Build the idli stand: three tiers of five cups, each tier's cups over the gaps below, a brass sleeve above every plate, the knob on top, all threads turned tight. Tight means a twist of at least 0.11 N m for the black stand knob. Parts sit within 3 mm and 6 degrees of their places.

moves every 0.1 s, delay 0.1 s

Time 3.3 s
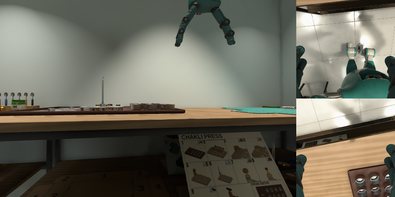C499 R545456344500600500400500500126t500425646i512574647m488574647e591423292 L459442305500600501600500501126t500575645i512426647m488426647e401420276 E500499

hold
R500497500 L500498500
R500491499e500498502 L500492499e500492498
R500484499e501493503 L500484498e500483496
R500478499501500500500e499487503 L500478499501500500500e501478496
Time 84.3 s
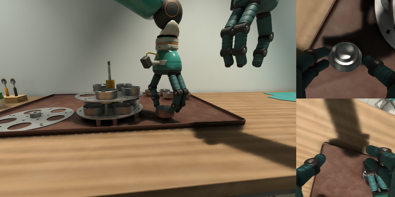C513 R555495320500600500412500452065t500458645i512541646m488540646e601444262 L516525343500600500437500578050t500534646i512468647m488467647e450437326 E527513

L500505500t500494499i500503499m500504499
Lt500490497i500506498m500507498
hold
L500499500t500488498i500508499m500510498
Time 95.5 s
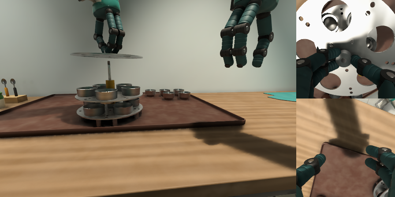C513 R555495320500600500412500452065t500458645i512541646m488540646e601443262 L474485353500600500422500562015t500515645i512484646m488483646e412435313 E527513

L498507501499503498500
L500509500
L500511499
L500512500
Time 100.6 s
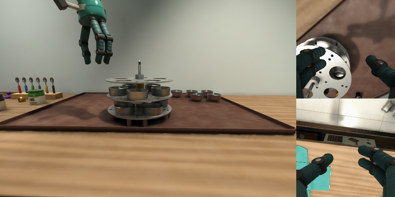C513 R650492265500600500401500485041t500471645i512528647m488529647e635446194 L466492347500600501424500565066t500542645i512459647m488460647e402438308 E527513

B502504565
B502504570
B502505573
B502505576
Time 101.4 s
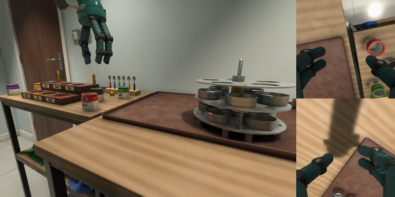C513 R650492265499600500401499485041t500471645i512528647m488529647e635446194 L466492347500600501424500565066t500542645i512459647m488460647e402438308 E527513

B502505581
B503505581
B503505579
B502505577
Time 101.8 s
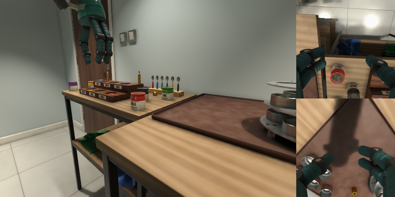C513 R650492265499600500401499485041t500471645i512528647m488529647e635446194 L466492347501600501424500565066t500542645i512459647m488460647e402438308 E527513

B502505574
B502505570
B502504566
B502504561
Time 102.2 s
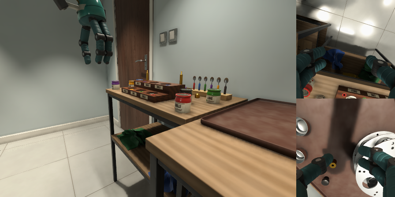C513 R650492265499600500401499485041t500471645i512528647m488529647e635446194 L466492347501600501424500565066t500542645i512459647m488460647e402438308 E527513

B501503556
B501503550
B501503544
B501503538
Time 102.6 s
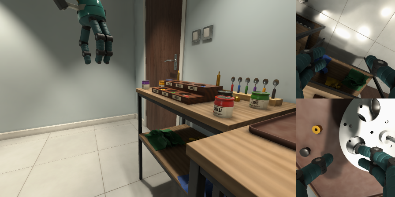C513 R650492265500600500401499485041t500471645i512528647m488529647e635446194 L466492347501600501424500565066t500542645i512459647m488460647e402438308 E527513

B501502531
B501501524
B501501516
B501500509
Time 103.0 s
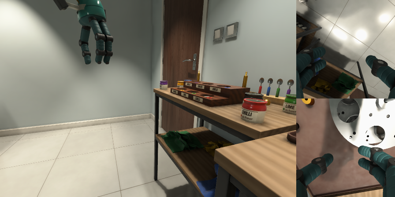C513 R650492265500600500401500485041t500471645i512528647m488529647e635446194 L466492347501600501424500565066t500542645i512459647m488460647e402438308 E527513

hold
hold
hold
hold
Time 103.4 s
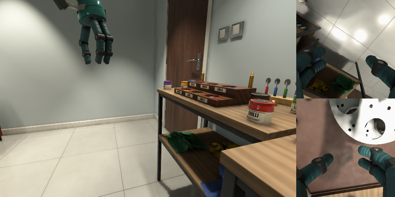C513 R650492265500600500401500485041t500471645i512528647m488529647e635446194 L466492347500600501424500565066t500542645i512459647m488460647e402438308 E527513

hold
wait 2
E495499
E476498
E447495
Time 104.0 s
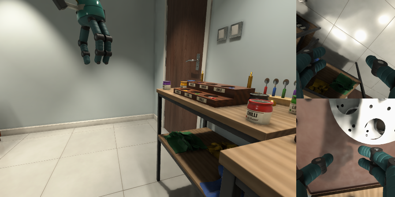C513 R649492270500600500402500482041t500471645i512528647m488529647e636446198 L463492346500600501422500563066t500542645i512459647m488460647e400438305 E526513

E414493
E385491
E363489
E352488
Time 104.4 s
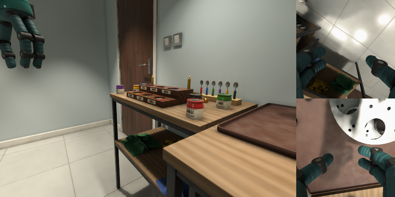C511 R623493318500600500415500448041t500471645i512528647m488529647e637447246 L422493323500600501405500531066t500542645i512459647m488460647e379439262 E505511

E351488
E362488
E382490
E411493
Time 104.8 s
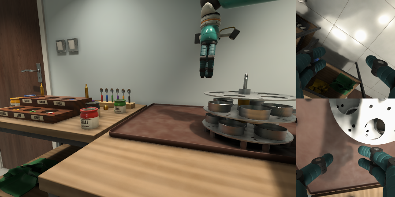C508 R546494370500600500462500407041t500471645i512528647m488529647e599448321 L381494255500600501405500468066t500542645i512459647m488460647e382440180 E468508

E446496
hold
hold
hold
